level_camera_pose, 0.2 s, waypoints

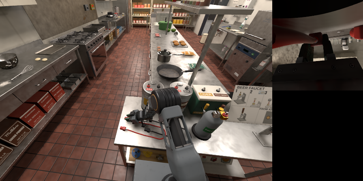R -65 721 463, -78 58 22, -28 -1 -96, 24. Base. Camera 1528, 0 67 74, 100 0 0
R484680366422558522472499404024 B500500500

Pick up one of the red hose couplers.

R486678365423560522474501404000
